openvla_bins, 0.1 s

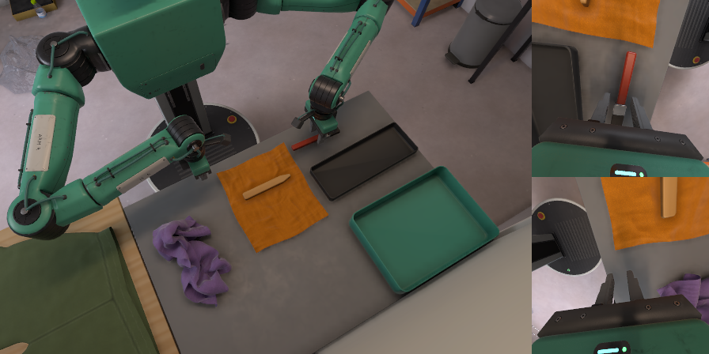R -190 -15 1050, 1 42 91, 44 81 -39, 24. L 162 -135 1126, 2 42 91, -43 -81 39, 38. Base. Camera 1767, -2 -42 -91

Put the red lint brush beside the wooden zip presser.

128 128 128 128 128 128 56 127 129 131 128 128 128 88 128 128 128
